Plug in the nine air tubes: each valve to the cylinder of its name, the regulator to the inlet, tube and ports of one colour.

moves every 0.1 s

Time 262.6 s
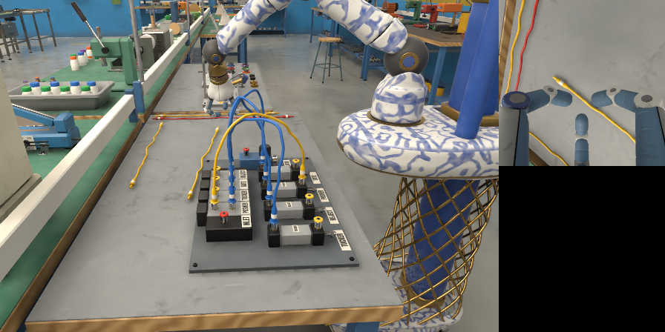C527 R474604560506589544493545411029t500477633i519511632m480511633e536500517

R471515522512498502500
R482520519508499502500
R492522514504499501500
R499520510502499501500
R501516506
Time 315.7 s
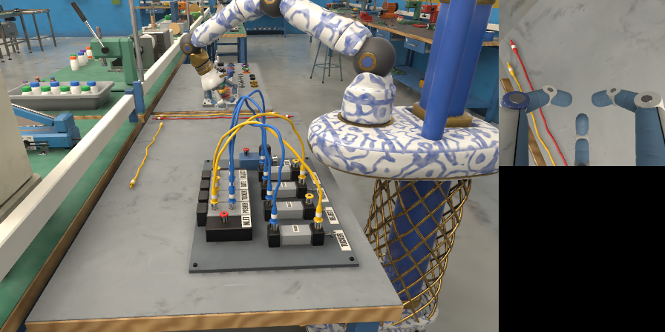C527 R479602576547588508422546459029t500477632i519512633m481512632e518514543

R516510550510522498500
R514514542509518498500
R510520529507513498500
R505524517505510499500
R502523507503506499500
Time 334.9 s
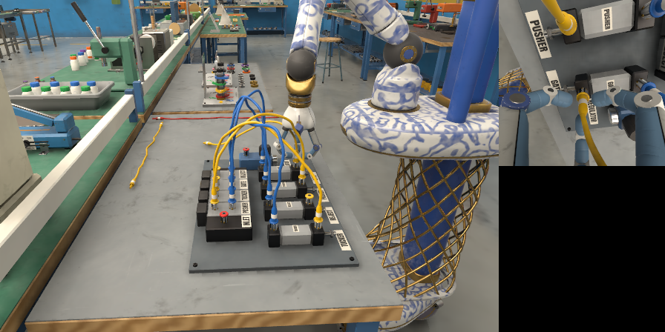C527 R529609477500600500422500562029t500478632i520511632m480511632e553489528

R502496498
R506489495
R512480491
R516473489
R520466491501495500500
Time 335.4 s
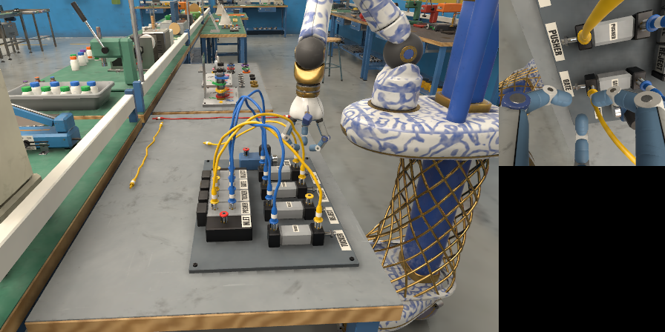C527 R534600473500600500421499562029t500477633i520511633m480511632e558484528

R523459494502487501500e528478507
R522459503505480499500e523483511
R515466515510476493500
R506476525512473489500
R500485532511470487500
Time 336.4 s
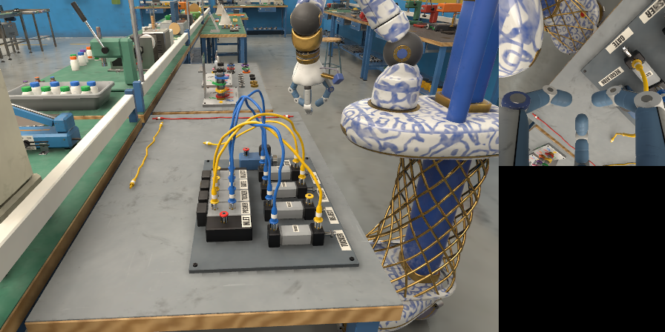C527 R539580498515595526407523472029t500477633i520511633m480511632e563481543

R492499531499470488500e494511525
R491500531498469489500e494512526
R489501531497469490500e496512526
R488501530496469491500e498511526
R486502530496468491500e499512526
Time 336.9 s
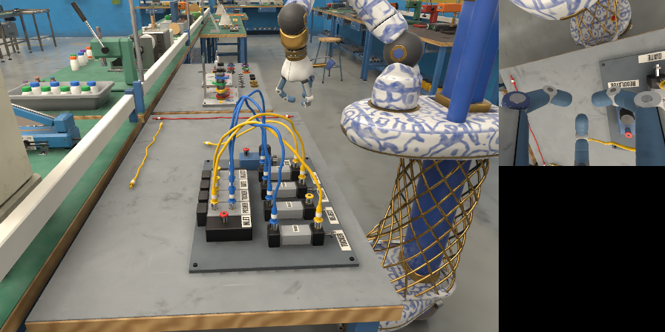C527 R534580515517594530441534427029t500477633i520511633m480511632e562487557

R484503529496467493500e501512526
R483504529496467495500e503512526
R482505528496468497500
R479506527498467498500
R477507526500467501500
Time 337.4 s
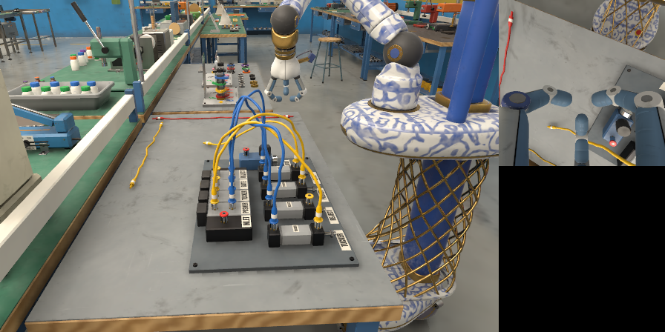C527 R524583530506595531495532405029t500477633i520511633m480511632e564493570

R475508525502467504500e507508519
R474509526504468507500e509506518
R474510526507470510500e511502515
R474510525509472512500e510500511
R474509525510475510500e507501508
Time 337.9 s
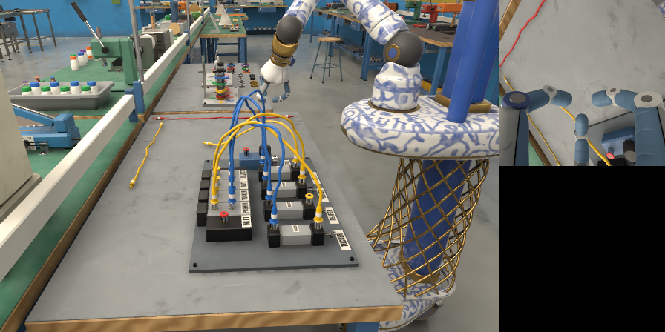C527 R510588544475589537539544419029t500477633i520511633m480511632e568496579

R475509524510479506500e503503507
R476509522509483501500e499506505
R480507517506488499500e497507504
R484506514503494499500
R490504509502498500500
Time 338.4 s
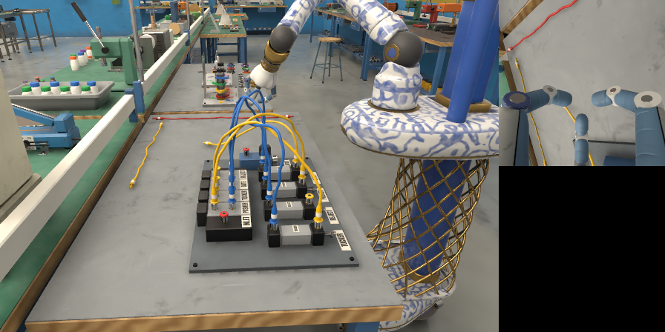C527 R500591554466585540555552435029t500477633i520511633m480511632e568499582

R496501504
hold
hold
R500500500
B502501500
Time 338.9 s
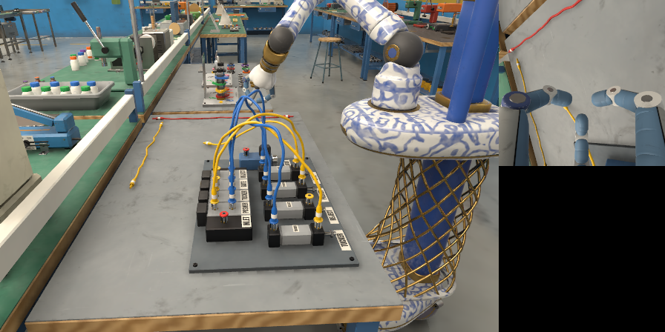C527 R499592554466585541555553436029t500477633i520511633m480511632e567499582

B509504500
B518508500
B527511500
B534514500
B539516500
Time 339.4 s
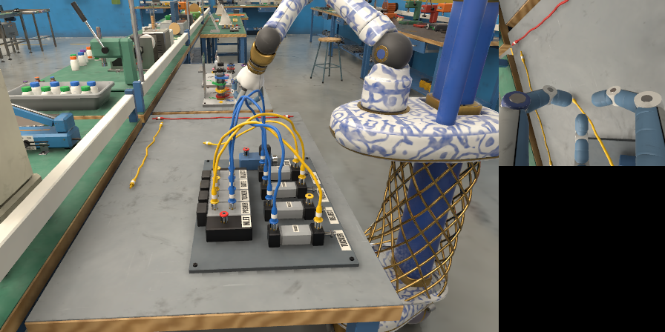C527 R487591549466585541555553435029t500477633i520511633m480511632e557499577

B541517500
B540517501
B537516501
B532513500
B524510500
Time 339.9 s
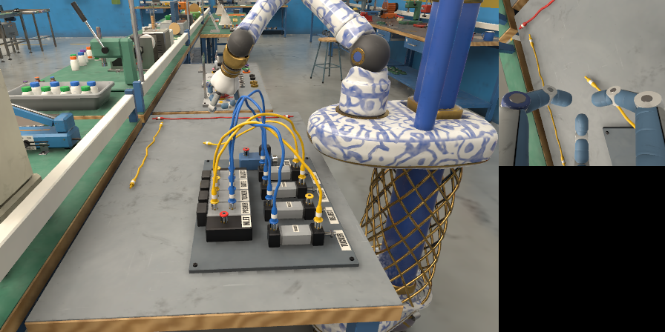C527 R468592539466585541555553436029t500477633i520511633m480511632e538499567

B515506500
hold
hold
hold
hold
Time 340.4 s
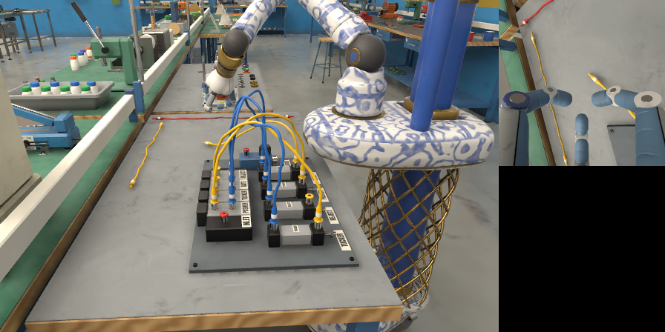C527 R466592539466585541555553436029t500477633i520511633m480511632e534499566

hold
hold
R501509500
R501519500501500500500
R501529500
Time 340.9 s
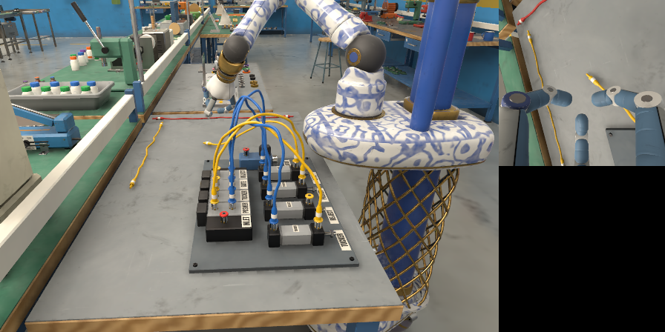C527 R466597539466584541555554436029t500477633i520511633m480511632e532501566

R500534499e483522503
R500535499499500500500e485525506
R500532500
R501525500
R501518499
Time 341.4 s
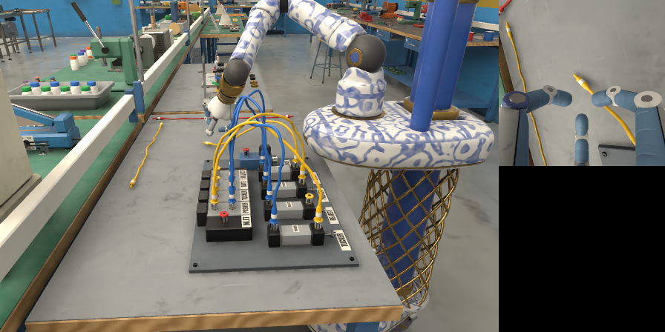C527 R466613538466585541555553436029t500477633i520511633m480511632e525511567

R501510500
hold
hold
hold
R491509509499499500500
R483518518e498517509
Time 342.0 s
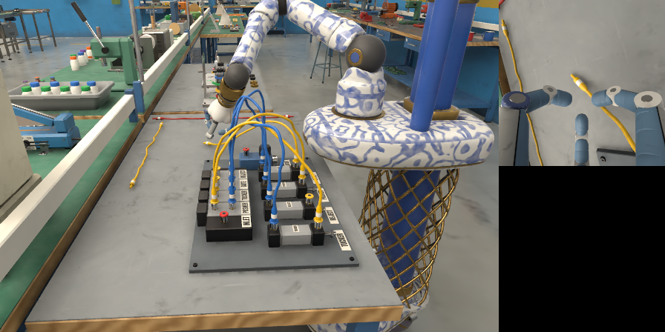C527 R465616539465585540555553436029t500477633i520511633m480511632e524514567

R483522518e496521508
R489522512
R495519505
R498515502
R500510500
